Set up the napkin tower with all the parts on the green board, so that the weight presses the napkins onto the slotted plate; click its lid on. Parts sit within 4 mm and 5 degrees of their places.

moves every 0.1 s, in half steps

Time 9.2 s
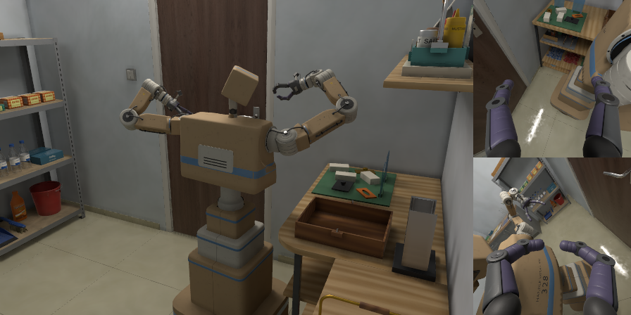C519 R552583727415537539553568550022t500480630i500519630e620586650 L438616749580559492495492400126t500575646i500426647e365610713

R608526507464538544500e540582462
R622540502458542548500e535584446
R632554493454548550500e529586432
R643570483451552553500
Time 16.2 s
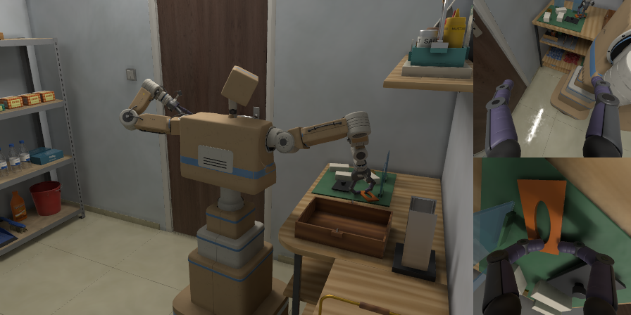C519 R652691663522596518404524489019t500480630i500516627e620593608 L438616749580560492495492400126t500575646i500426647e366610713

R502480498i500510508
R500456498i500509507
R498434492i500505503
R498448468498502500500i500497498
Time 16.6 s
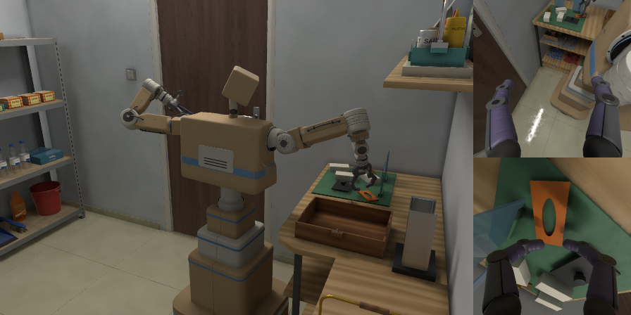C519 R652683662522596518404524489028t500480630i500525635e617587606 L438616749580560492495492400126t500575646i500426647e366610714

R499486448498504502500i500495496
R500522460
R501544482
R500546496i500499499
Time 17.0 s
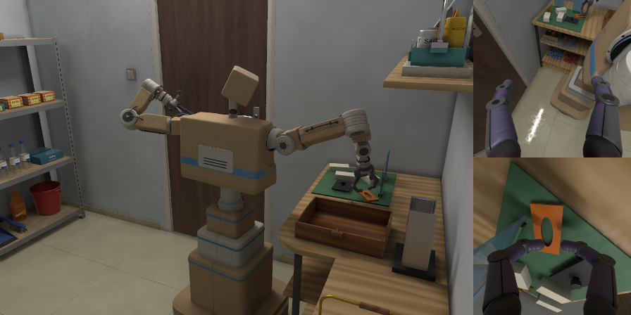C519 R652686655521596518403523490024t500480630i500520631e616589602 L438616749580560492495492400126t500575646i500426647e366610713

R498540500
R498530500
R500518498
R500508498
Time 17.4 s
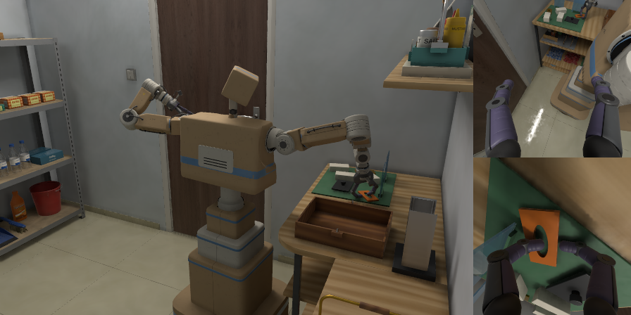C519 R652692655521596517403523490021t500480630i500518629e618594602 L438616749580560492495492400126t500575646i500426647e366610714

hold
R502506498i500502503
hold
Rt500505500i500498503
Ri500498502
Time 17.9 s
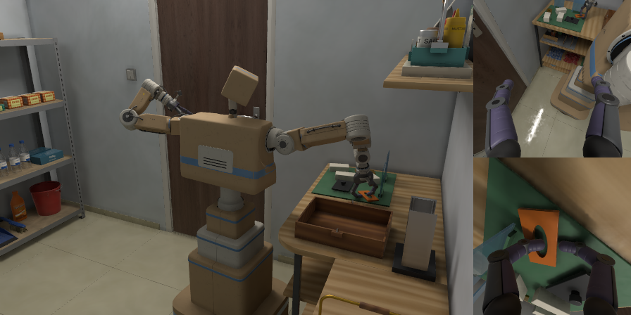C519 R652692655521596517403523490018t500483630i500517629e618594602 L438616749580560492495492400126t500575646i500426647e366610713

Rt500505500i500497502
Rt500503500i500497502
Rt500503500
Rt500503500i500497502
Rt500498500i500497501
Rt500500499i500498500
Rt500502498i500497499
R504502498
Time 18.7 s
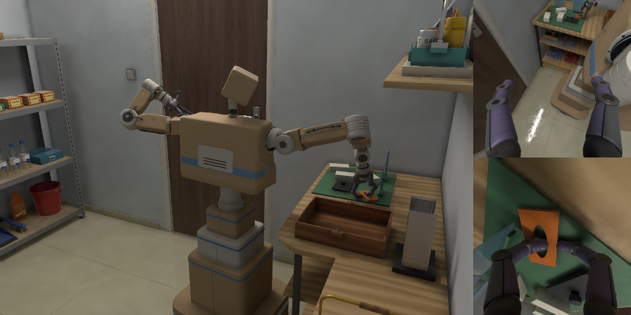C519 R652692655521596517403523490011t500486630i500514629e618594602 L438616749580560492495492400126t500575646i500426647e366610713

R504496498i500497499
R502488498
R500476500i500496499e492476502
R498456500t500503499i500495498
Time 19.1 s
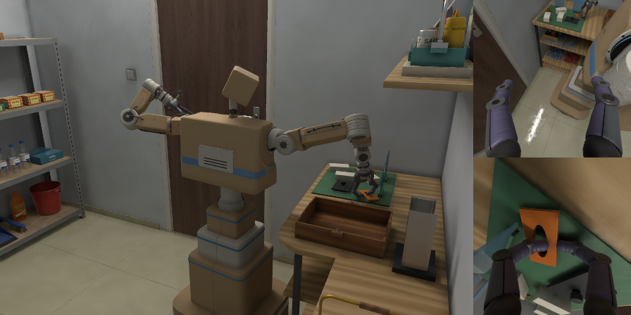C519 R653690655521596517403523490010t500487629i500514629e617592602 L438616749580560492495492400126t500575646i500426647e366610714

R498438498i500494498
R498418498t500502499i500497499
R498402498
R498396498t500504498i500496498
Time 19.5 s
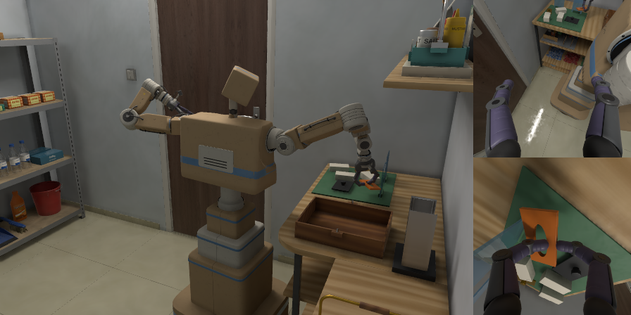C519 R652674655522596517403524490010t500487630i500513629e611581601 L438616749580560492495492400126t500575646i500426647e366610713

R500394500i500495498
R500404500t500505497i500494497
R498416500i500493497
R498440498t500506496i500492496
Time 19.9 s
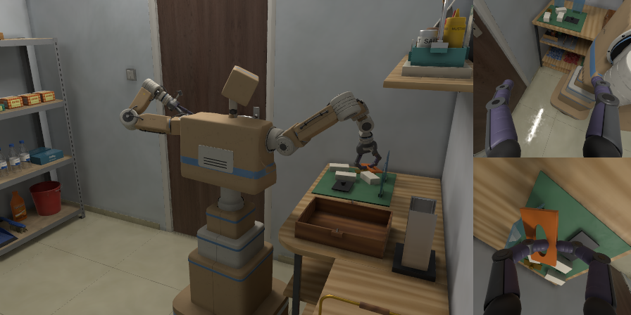C519 R652654655522596517403524490010t500487630i500513629e603571601 L438616749580560492495492400126t500575646i500426647e366610713

R500462498
R502480498t500507496i500491496
hold
hold
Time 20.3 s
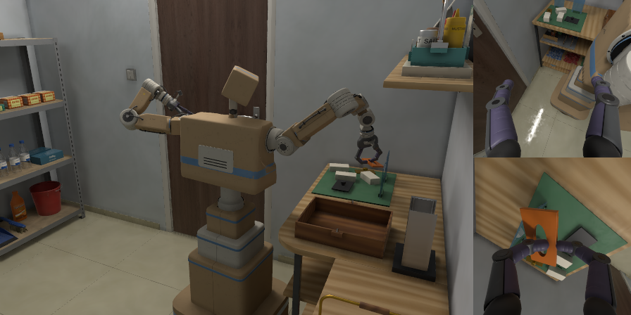C519 R652649655522596517403523490010t500487630i500513630e601569602 L438616749580560492495492400126t500575646i500426647e366610713

hold
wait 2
R498500498
hold
hold
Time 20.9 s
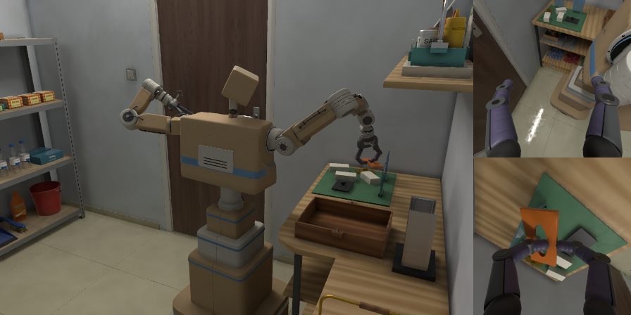C519 R652650655521596517403523490010t500487630i500513630e602569602 L438616749580560492495492400126t500575646i500426647e366610713

hold
R500492498 L498494498
R500478498e502488496 L498480498e500480494
R498462498e506476492 L498462498e498464494
R498450498e506466492 L498450496e498452496
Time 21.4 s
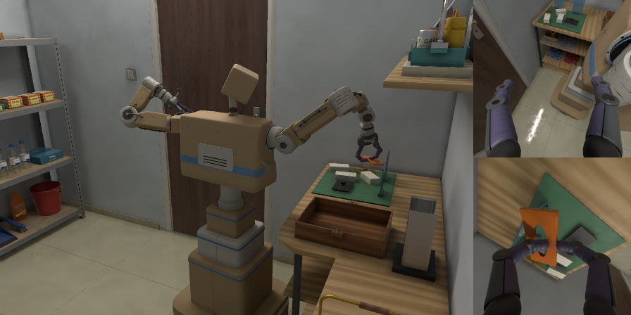C519 R652645655522596517403524490010t500487630i500513630e602567601 L438612749580560492495492400126t500575646i500426647e365605713

R498448498t500505497i500493497e506464494 L498448498e498452498
R500452500t500503498i500496498e506466496 L500454498e498454498
R500458500e506466496 L500458500e498458498
R500472498e510472496 L500470500e498466496
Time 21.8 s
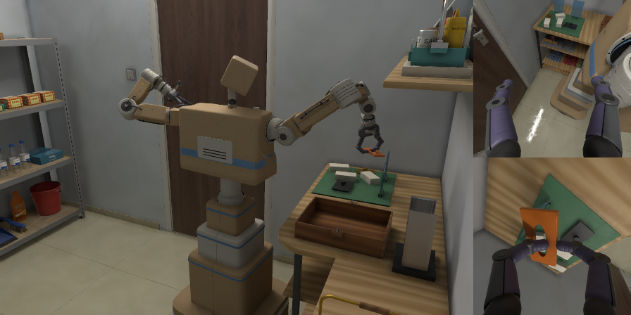C519 R652636655521596517403523490010t500487631i500513630e603559600 L438602749580560492495492400126t500575646i500426647e365595713

Re510488496
R498496498
L498500498
hold
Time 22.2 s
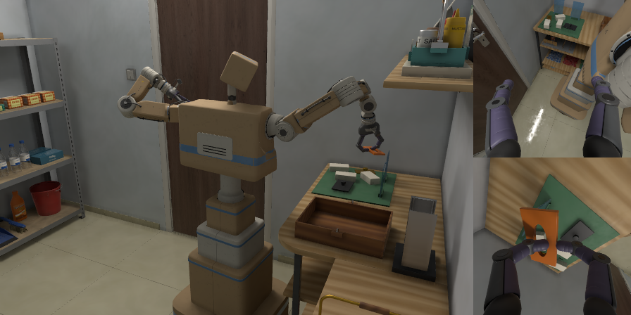C519 R652635655521596517403523490010t500487631i500513630e604558600 L438601749580560492495492400126t500575646i500426647e365593712

hold
B498500500
B490501496
R498496498 B477503491
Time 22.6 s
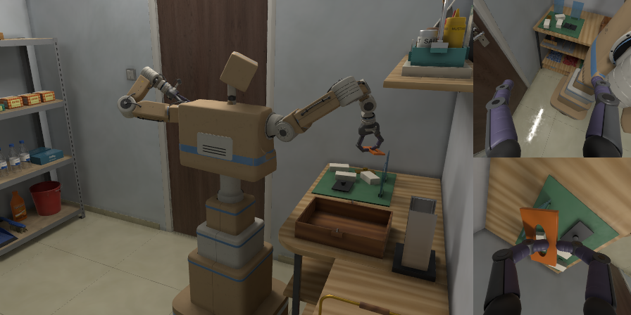C519 R652635654521596517403523490010t500487631i500513630e603558598 L438601749580560491495492400126t500575646i500426647e364593711

B462505485
B451507481
B443508478
B441508477
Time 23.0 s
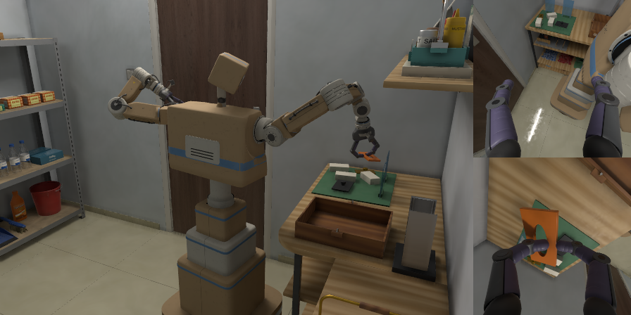C519 R637634629522596516403523496010t500487631i500513630e586558577 L429600735579560487490493401126t500575646i500426647e354593702

B445508478
B451507480
B462505485
B475503490
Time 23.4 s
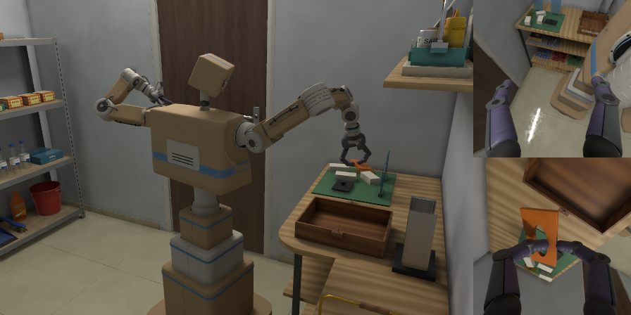C519 R621634605524596515403524501010t500487631i500513630e567558557 L419600723578559483484493402126t500575646i500426647e342593695

hold
hold
hold
hold
